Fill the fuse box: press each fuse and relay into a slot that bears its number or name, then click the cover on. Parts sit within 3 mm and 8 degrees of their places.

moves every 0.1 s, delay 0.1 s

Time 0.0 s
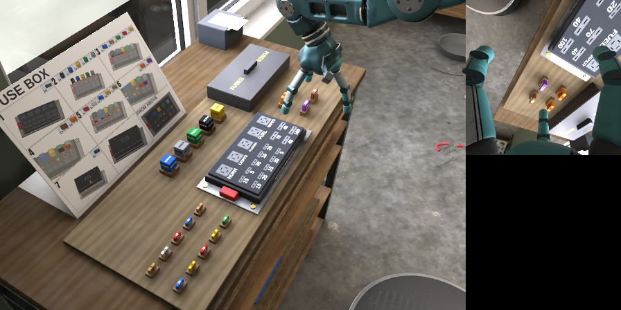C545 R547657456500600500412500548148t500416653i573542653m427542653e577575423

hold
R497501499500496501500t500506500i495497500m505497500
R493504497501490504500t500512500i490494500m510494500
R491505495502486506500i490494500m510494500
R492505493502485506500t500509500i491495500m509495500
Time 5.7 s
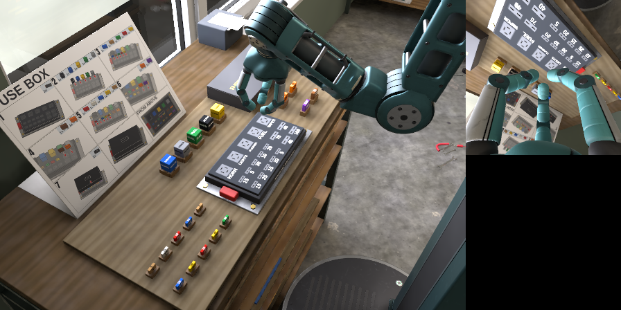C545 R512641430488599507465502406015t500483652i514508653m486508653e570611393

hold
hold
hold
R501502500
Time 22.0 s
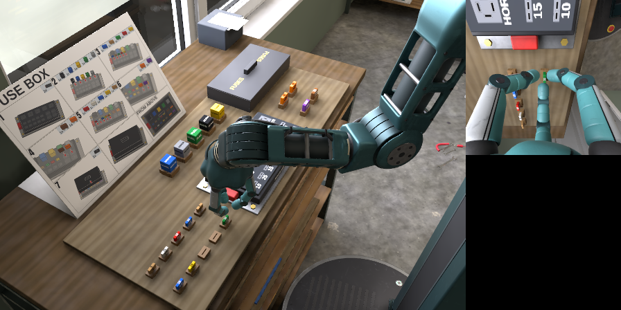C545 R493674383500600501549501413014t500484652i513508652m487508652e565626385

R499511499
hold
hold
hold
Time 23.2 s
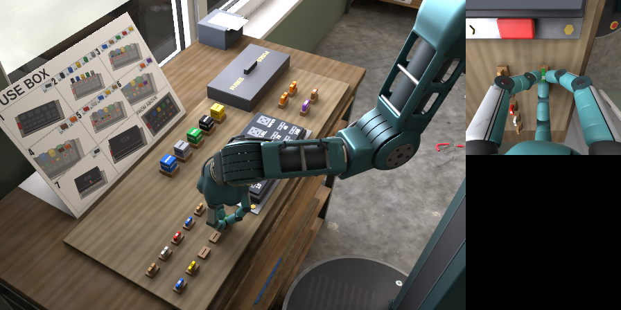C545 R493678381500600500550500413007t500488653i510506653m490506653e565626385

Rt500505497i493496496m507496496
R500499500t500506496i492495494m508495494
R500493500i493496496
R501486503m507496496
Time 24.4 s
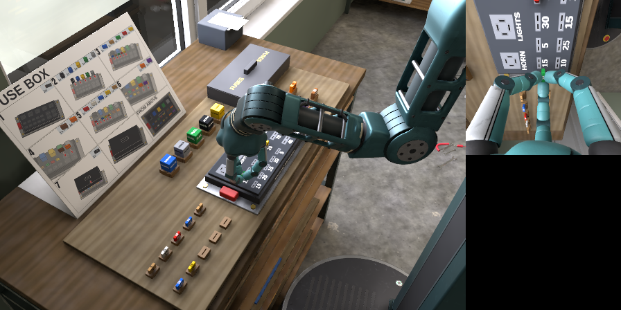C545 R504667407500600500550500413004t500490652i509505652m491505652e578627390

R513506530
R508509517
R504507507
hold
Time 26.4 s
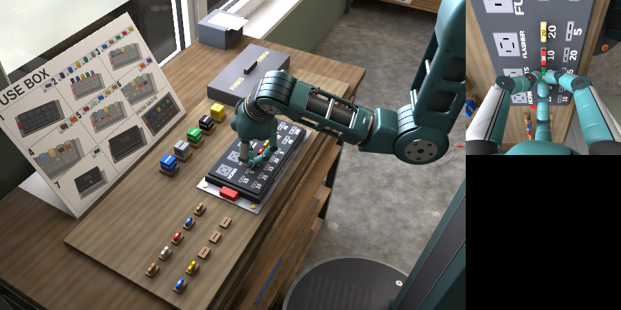C545 R509672419500600499550499413004t500490652i509505652m491505652e581627390

R498494498t500498499i501501499m498501499
R494488494t500498499i502501499m498501499
R483488484t500498499i502501499m498501500
R472493474t500497501i502501501m497502501
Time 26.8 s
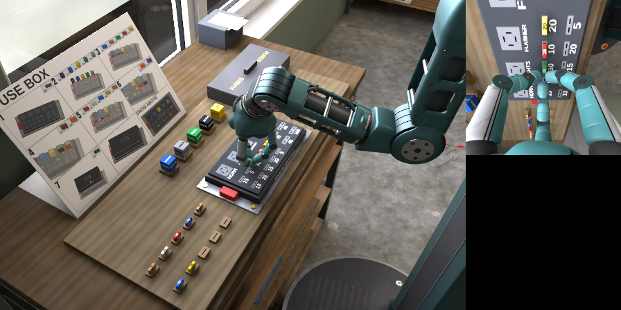C545 R507669417500600499549499413008t500487651i511506651m490506651e580627390

R464498467i502501501
R461502464t500498501m497501501
R462506463500500500500i501501501
R463509464t500499500
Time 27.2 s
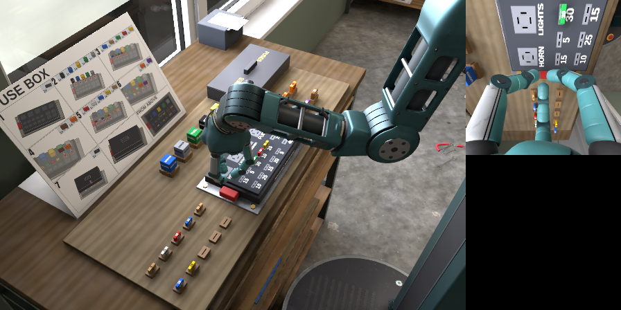C545 R490669401500600499549499413014t500485652i513508652m487508652e563626389

R467512468500500500500
R473515474
R484516485
R493514495500500501500
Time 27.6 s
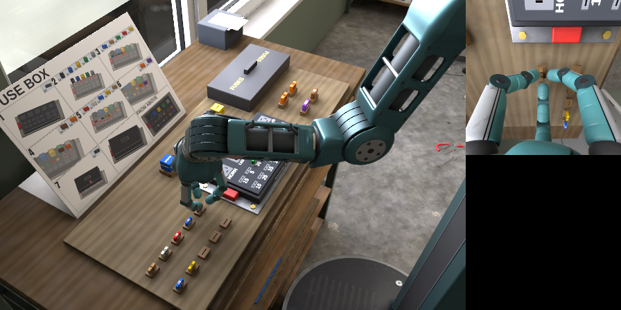C545 R479674390501600500550499413015t500484652i514508653m486508652e554623386

R499508500
hold
R501500500
hold
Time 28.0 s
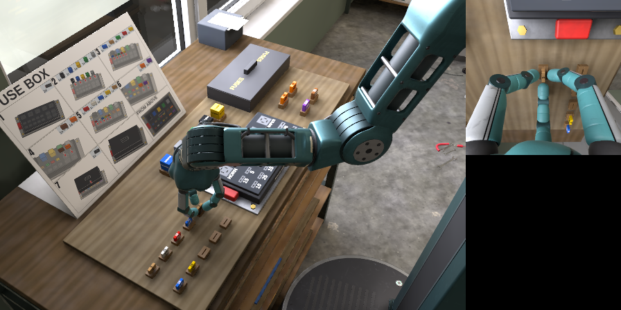C545 R479677390500600500549500413015t500484652i514508653m486508652e553623385

hold
R499502499t500503499i495497498m504498498
R500503499t500502500i498499500m501499500
R500502499t500504500i496498500m503498500
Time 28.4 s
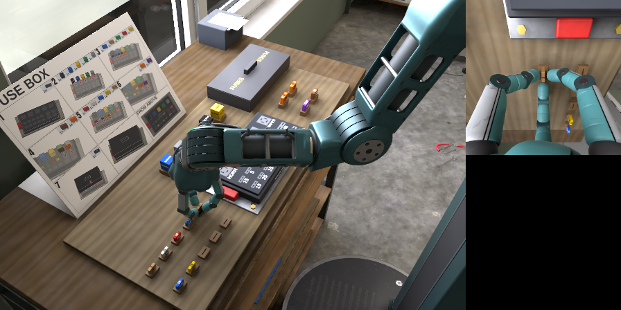C545 R479678389500600500549500413010t500486652i511507652m488507651e553622385

R500501500t500504501i497498501m502499501
Rt500504500i496498500m503498500
Rt500505500i495497500m504498500
Rt500501499i498499499m501500500
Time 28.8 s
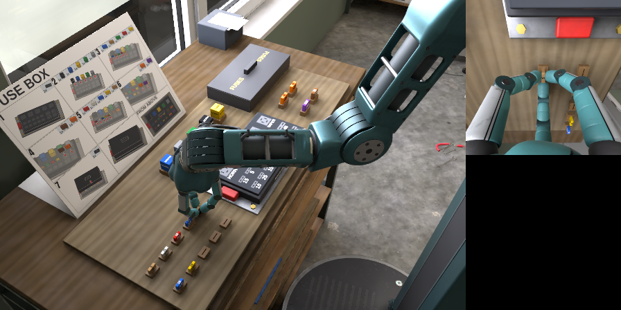C545 R479678389500600500549500413006t500489653i510506653m490506652e553622385

Rt500504497i494497496m505497497
Rt500507496i490494494m508495495
R500499500i491495494
R501492501
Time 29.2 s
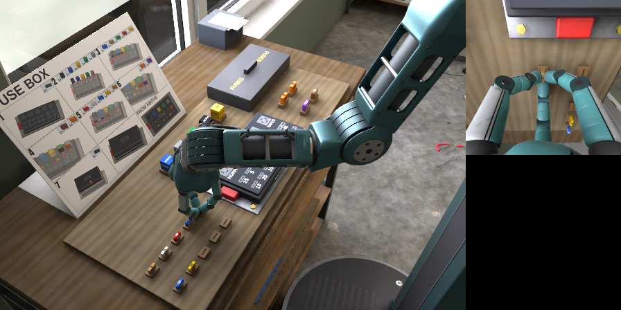C545 R479678389500600500549500413004t500490652i509505652m491505652e553622385

R504484503i492495495
R514480512
R526480522
R535483530
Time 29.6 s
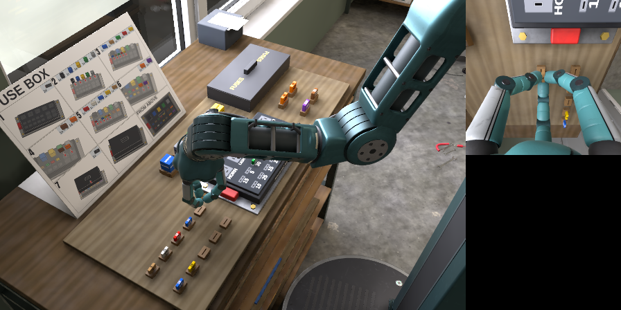C545 R483672393500600500549500413004t500490652i509505652m491505652e555623386

R539487533
R540493534
R538498532
R528505523
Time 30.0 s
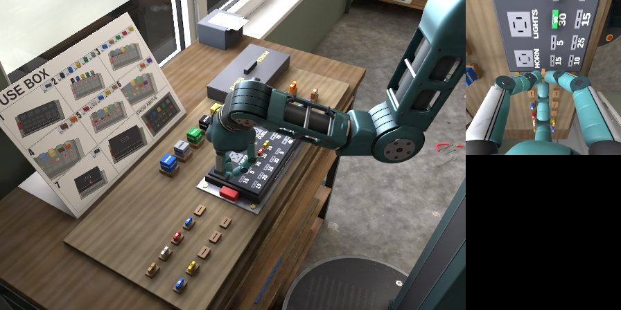C545 R499667407500600499549500413004t500490652i509505652m491505652e569627390

R517509514t500504498i495496497m504497497
R508507506
R502503502
Rm504497498
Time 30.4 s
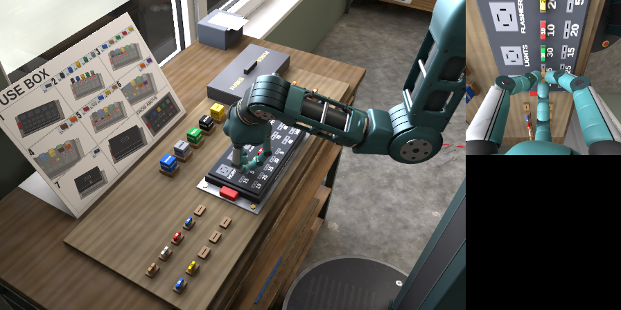C545 R505670412500600500549500413004t500489652i509505652m491505652e578627390

hold
R500500500t500506497i493495496m506496497
R501501501t500509495i489493493m510494494
R501502502499500501500t500511495i487492492m512493493
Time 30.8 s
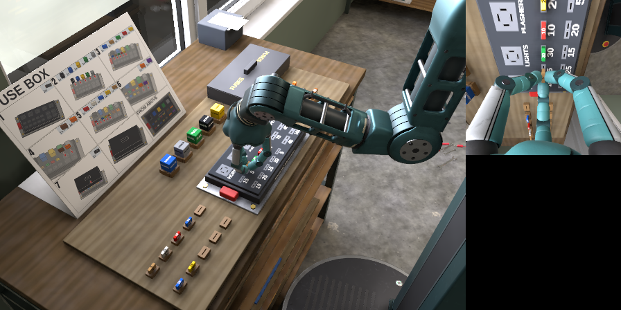C545 R505670412500600500549500413004t500490652i509505652m491505652e578627390

R501504501i487492492
R500505500i487492492
R500507500i487492492
R500508500t500511494i485491491m513492492
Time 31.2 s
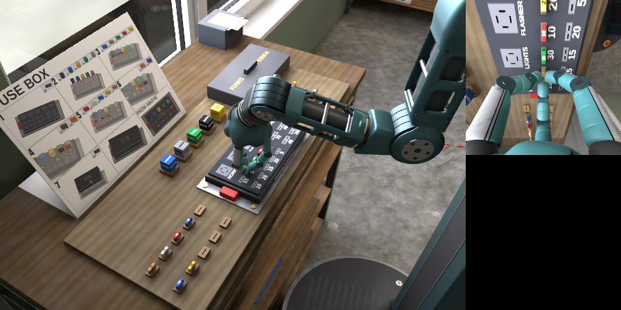C545 R505671413499600499550500413003t500491652i509505652m491505651e579627390

R501509500t500513493i484490490m515491491
R501510500t500514492i482489488m516490489
R501509500i482489488
Ri482489488
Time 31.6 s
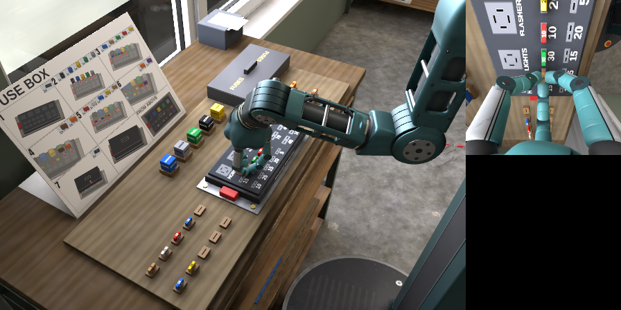C545 R505673412499600499549500413002t500491652i508505652m492505651e579627390

Ri482489488
hold
Rt500510495i487491492m512493493
R501503500t500504499i495497498m504497498
R501501500t500499500i501500500m499500500
R500500500t500499500m499501500
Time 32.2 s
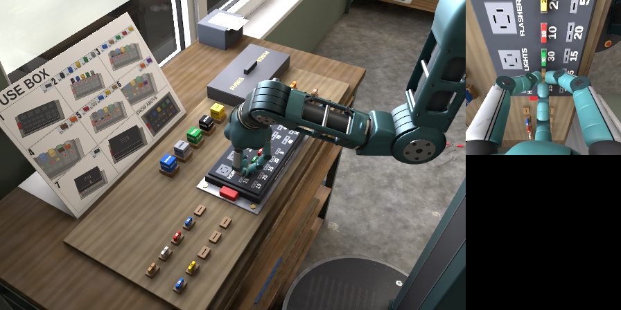C545 R505672412499600499549500413003t500491652i509505652m492505651e579627390

R500499500t500498499i501501499m499501499
R498493498t500498499i502501499m498501499
R493487493t500497500i503501500m497502500
R481487481t500498500m498501500
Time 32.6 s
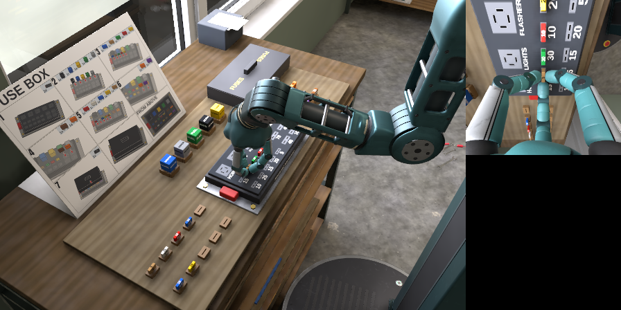C545 R505670412499600499549500413008t500488651i511506651m490506651e577627390

R470490471t500498501m498501501
R462495464t500498500i501501500
R460499461500500499500m498501501
R460504460i501501500
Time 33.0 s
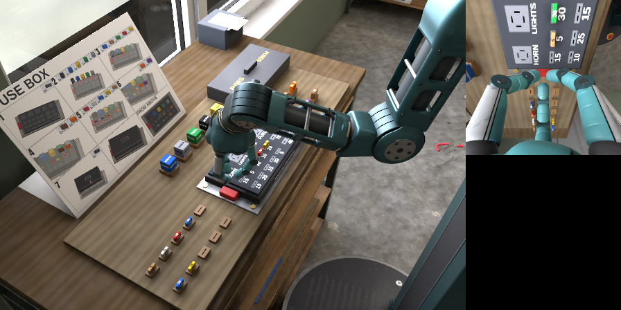C545 R492667399499600499549500413013t500485652i513507652m487507652e563625388

R462508462500500500500
R466514466t500499501
R471519472500500500500
R483520483
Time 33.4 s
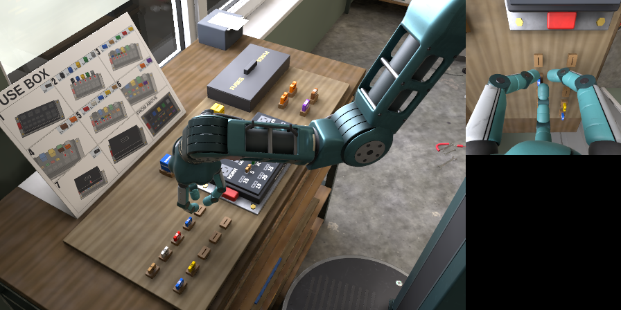C545 R477672384500600500549500413015t500484652i514508652m486508652e548620382

R494517493
R500510499
hold
R500500501
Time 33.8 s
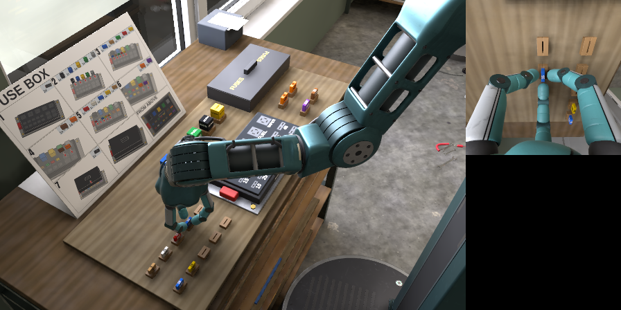C545 R474677381501600500549500413015t500483653i514508652m486508652e546620381

hold
Rt500502500i499499501m501499501
R499502499t500504499i497498499m503498499
R499503499t500503499i499499500m501499500
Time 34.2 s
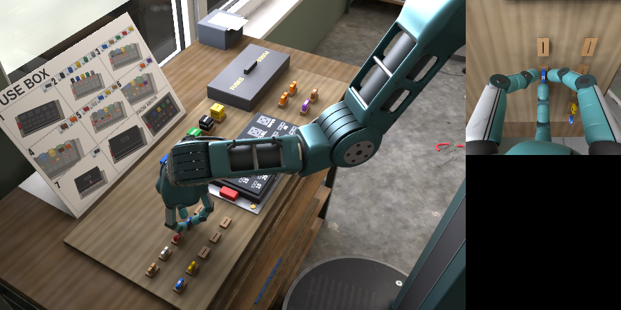C545 R473677381500600500549500413015t500484653i514508652m486508652e546620381

Rt500505500i496498500m504497500
hold
Rt500504500i496498500m504498500
Rt500501500i499500500m501499500
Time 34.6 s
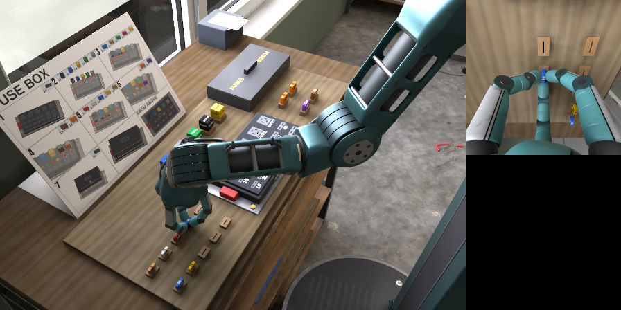C545 R473678380500600500549500413007t500489653i511506653m489506653e546620381

Rt500504498i495497497m505497497
R501499500t500506496i492496495m508496495
R502492501
R504484504t500506497i492495496m508496496
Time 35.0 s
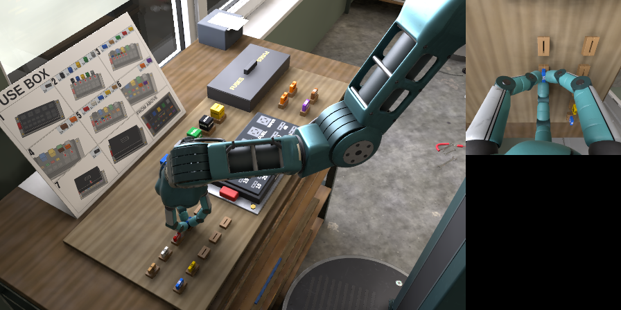C545 R473678380500600500549500413005t500490652i510506652m491505652e546620381

R515480514
R528480525
R537484533t500507497
R541488536
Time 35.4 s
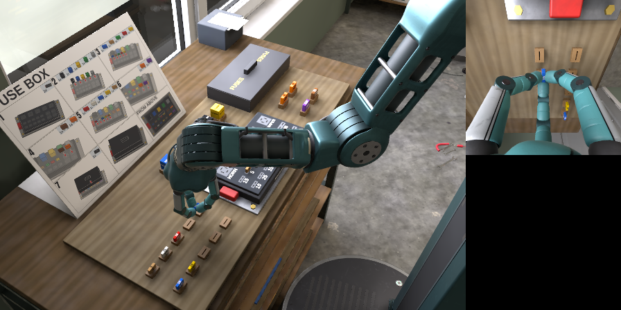C545 R481670388500600500549500413004t500490652i509505652m491505652e556624386

R542494537
R540498535
R530505527
R518509517501500500500i491495495m505497497
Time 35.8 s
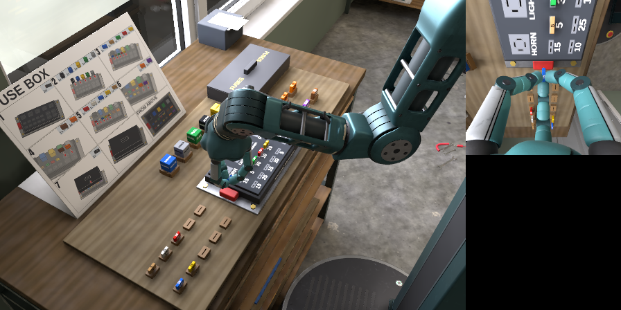C545 R497667401500600499549499413002t500491652i510506652m493504651e569627389

R508507508
R502503502
hold
hold
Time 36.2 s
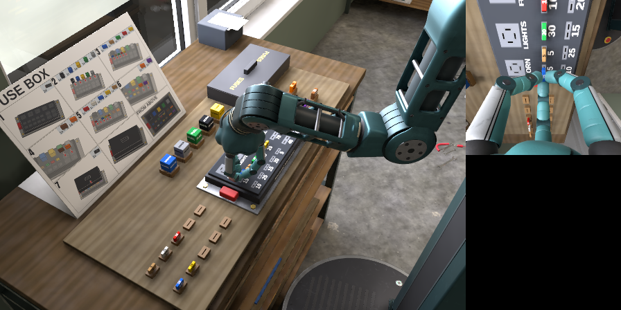C545 R501670406500600500549500413002t500491652i510506652m493504651e575627390

R500501499501500499500t500508496i490493493m507496496
R500502499502500498500t500513493i484490489m513493492
R500503499t500515492i482488487m515491490
R500505500i482488488
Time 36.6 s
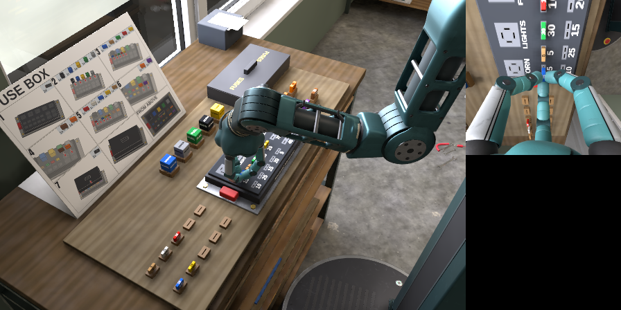C545 R501670405501600502549501413001t500491652i509505652m493504651e574627390

R500507500i482488488
R501508500i482488488
R501509500i483488488
R501510500i483488488
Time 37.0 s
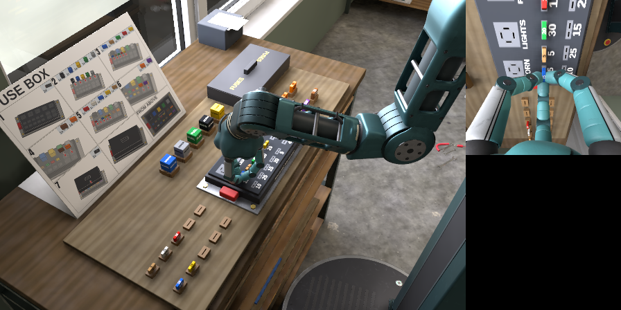C545 R501671405501600502549501413001t500492652i509505652m494504651e574627390

R501509500i483488488m514492491
Ri483488488
R501506500i483488488
Ri483487488
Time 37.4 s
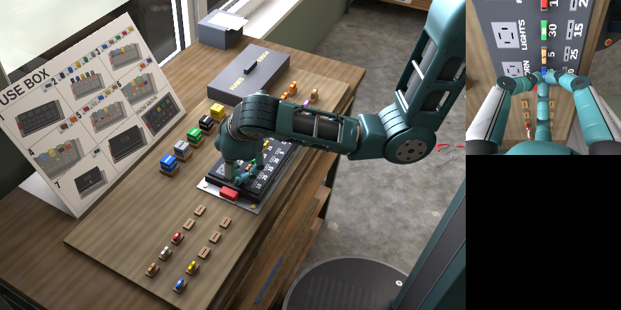C545 R501673405501600502549502413001t500492651i509505651m494504651e574627390

Rt501510495i487490492m510494494
R501503500t500504498i495497497m504498498
R501501500t500499500i501500500m499500500
R501500500t500499500m499501500
R500499500t500498500i501501500m498501500
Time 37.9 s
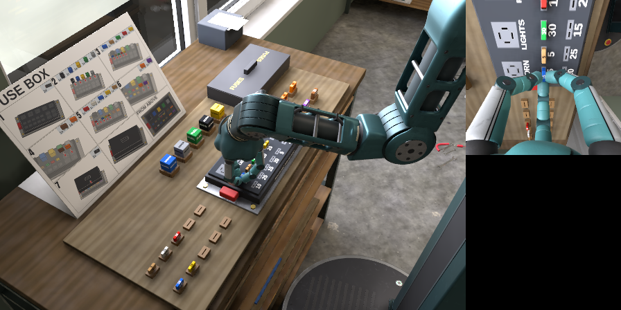C545 R501672405501600502549501413002t500491652i510506652m493504651e574627390

R499494498t500498500i502501500m498501500
R494489493t500497500i503502500m497502500
R483488481t500497499
R473490469t500497500i501501500m497502500
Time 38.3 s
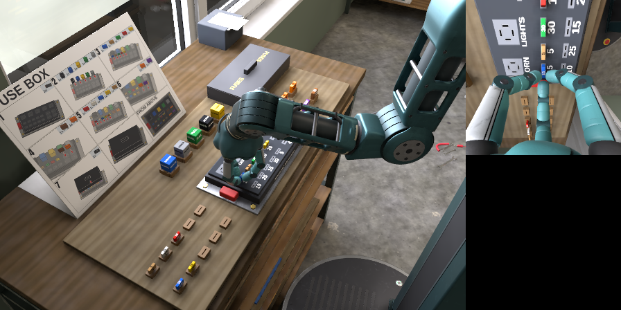C545 R500670404502600502549501413008t500488652i512507652m491505651e573627390

R467493462m497502501
R465496459499500500500t500498501
R465499458i501500501m498501501
R465500458499500501500
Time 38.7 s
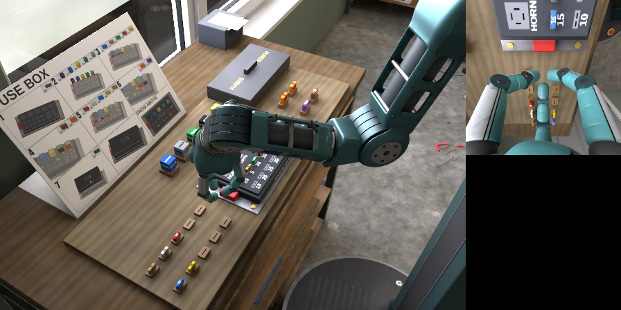C545 R488667389502600502549501413013t500485652i513508652m487507652e559624385

R464501458
R464503458
R465506458499499501500
R466508459
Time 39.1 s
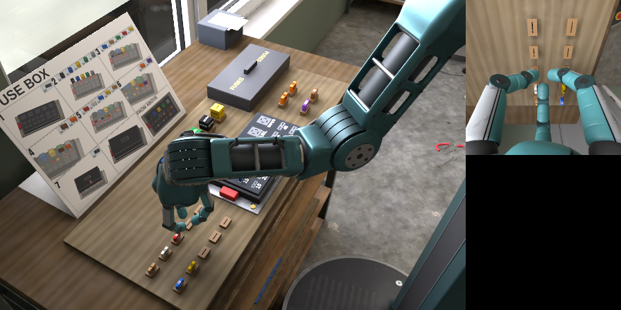C545 R471668369501600501550501413015t500484653i514508653m487508652e539615374

R469512464499500501500
R474516470
R485518481
R494517492
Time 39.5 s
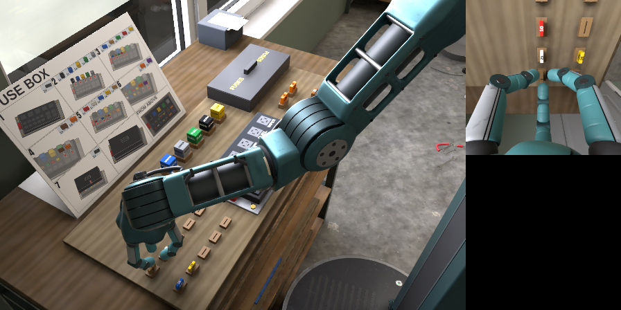C545 R459673356500600501550500413015t500484653i514508653m487508652e528605366

R499511499
hold
hold
hold
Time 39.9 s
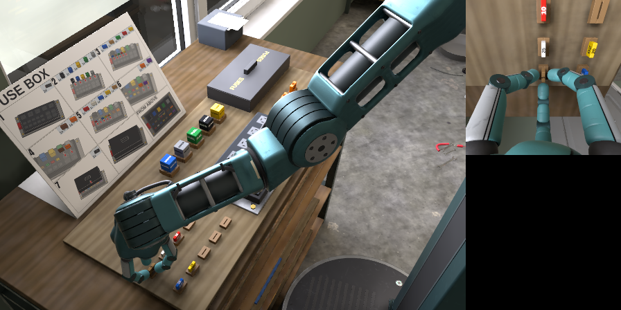C545 R458677354500600500550500413015t500484653i514508653m487508652e524601364

R500503500t500502500i498499499m501500500
R500504499t500503498i495497497m504498498
Rt500502500i497498500m502499500
R500501499t500504500i496498500m504498500
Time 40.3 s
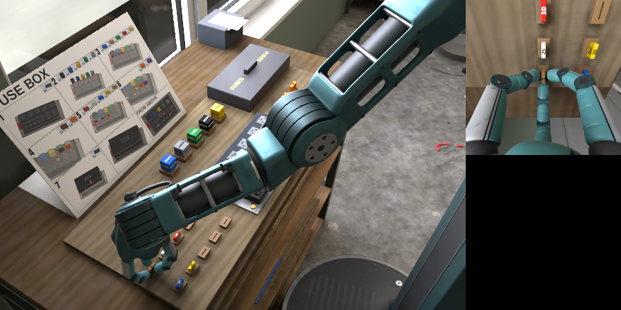C545 R458678353500600500550500413012t500485652i513507652m487507652e524600364

Ri498499501
R500500500t500504500i496498500m503498500
Rt500501500i499500500m501500500
Rt500503498i495497497m505497497
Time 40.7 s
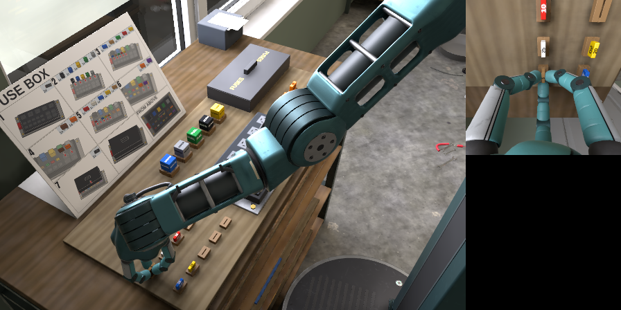C545 R458678353500600500550500413006t500488653i510506653m490506653e523600364

Rt500505497i493496495m507496496
hold
R500495501t500506497i493496496m507496496
R501487502
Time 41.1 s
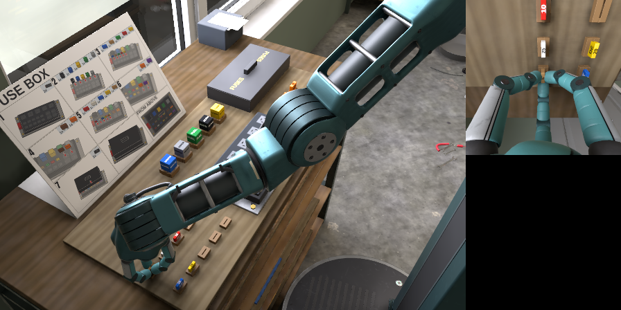C545 R458678353500600500550500413004t500489652i509505652m491505652e523600364

R508482509
R518482520
R528485530t500506497i492495496
R534487537
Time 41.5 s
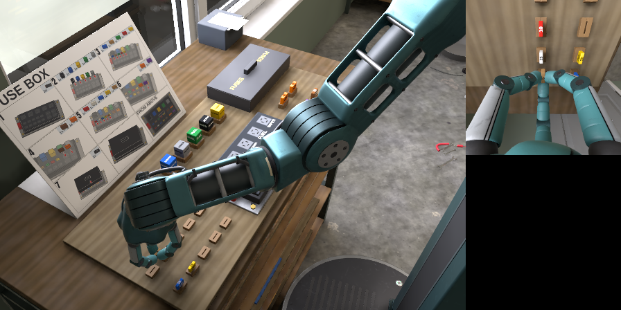C545 R464671361500600500550500413004t500489652i509505652m491505652e534611371

R537489542
R538491543
R539493543
R539495543500500499500
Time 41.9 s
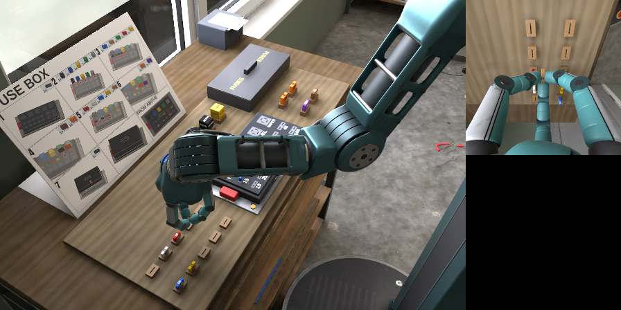C545 R478667376499600500550500413004t500489652i509505652m491505652e547620379

R539496544
R539497544
R538497543
R538498543
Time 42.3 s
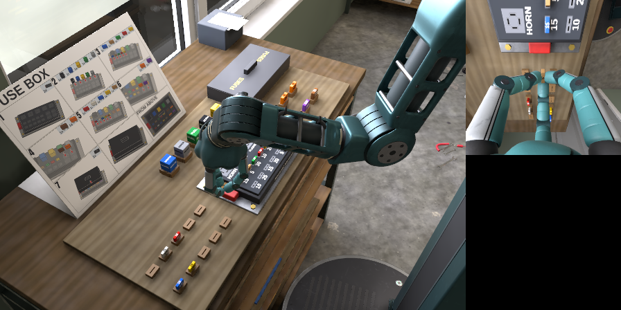C545 R494665394500600499550500413004t500489652i509505652m491505652e564626387

R538500543
R538501542
R538503542
R538505542
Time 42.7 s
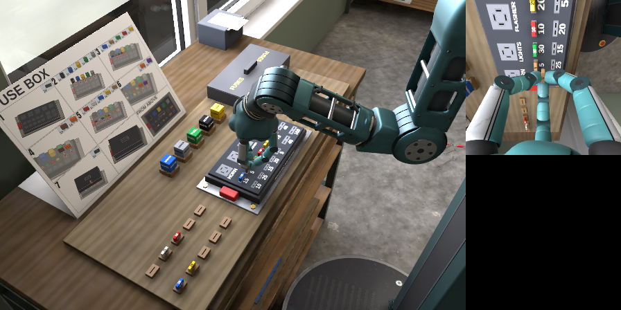C545 R512665415500600499550499413004t500489652i509505652m491505652e583627389

R534508538
R525512527
R514512516
R506508507
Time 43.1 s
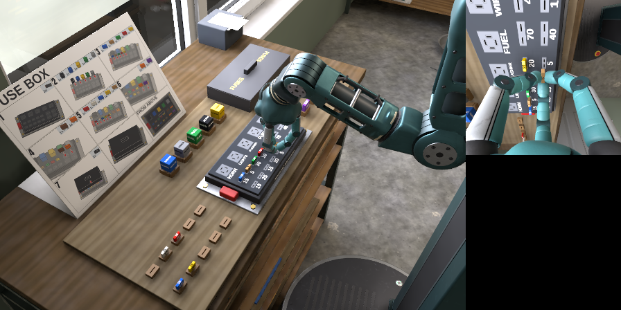C545 R523669426500600499550499413004t500489652i509505652m491505652e590627386

hold
hold
hold
R501500500500501501500t500508496i491494494m509494495
R501500501499501501500t500512494i485490490m514491491
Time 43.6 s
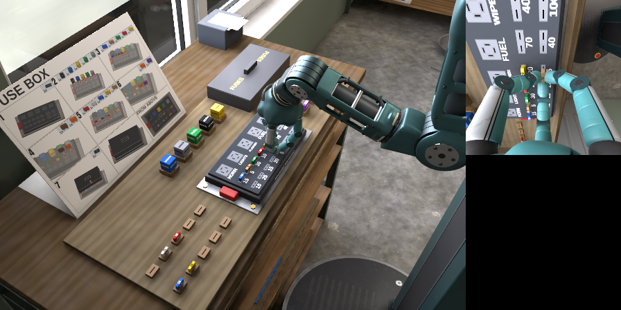C545 R524670427500600500550500413004t500489652i509505652m491505652e591627385

R501502501t500514492i483489488m517490489
R500505501i483489488m516490489
R500507500i483489488m516490489
R500507500i483489488m516490489
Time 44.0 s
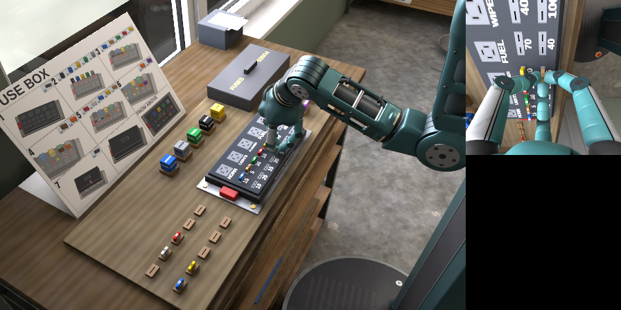C545 R524671428499600499549500413002t500490651i508505651m492504651e591626385

R500508500i483489488
R501510500
R501509500
Rt500513493i484489489
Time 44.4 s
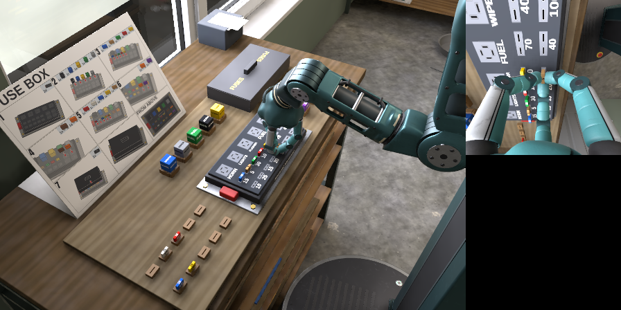C545 R524672428499600500549500413001t500490651i508504651m492504651e591626385

hold
R501505500
hold
hold
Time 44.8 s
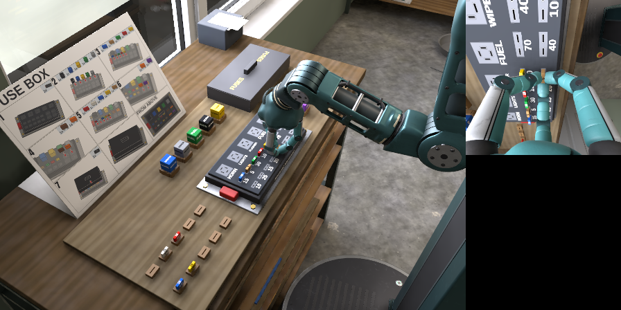C545 R524673428499600500549500413001t500490651i508505651m492504651e592626384

R501503500t500510495i487492492m512492492
R501501500t500503499i495497498m504497498
R501500500t500499500i501500500m499500500
R500499500
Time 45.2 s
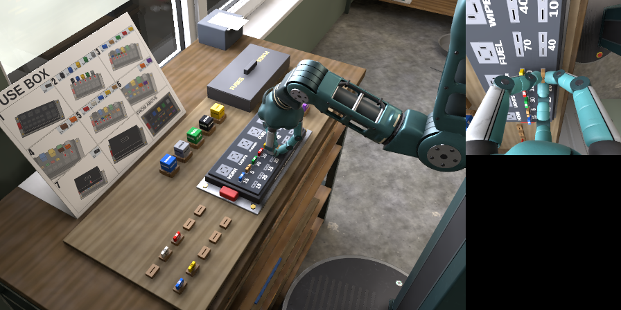C545 R524672428499600499549500413004t500489652i509505652m491505652e592626384

R499493497t500499499i501501499m499501499
R495487493t500498499i502501499m498501499
R487485480m498501500
R479487467i503501501m497502501
